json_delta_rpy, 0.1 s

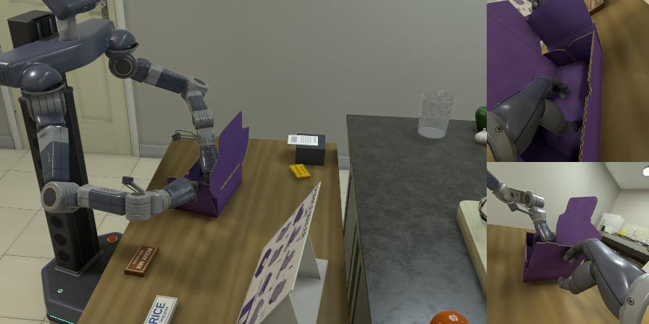R 532 -188 107, -10 62 -78, 46 72 51, 36, tips 15 21 124, 24 72 124, 6 73 125, -10 40 66, -21 39 59. L 512 19 17, 2 1 -100, -61 79 0, 61, tips 14 -10 124, 24 -90 125, 6 -81 125, -10 -41 62, -21 -40 56. Base. Camera 1214 -1364 1008, -33 80 -50, 92 38 0

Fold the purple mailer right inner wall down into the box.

{"right": {"position": {"x": -0.2, "y": 7.9, "z": 1.6}, "rotation": {"roll": 0.9, "pitch": -3.4, "yaw": 2.2}}, "left": {"grip": 0.61, "thumb": {"thumb_x": 0.0, "thumb_y": -1.1, "thumb_z": -0.8}}}
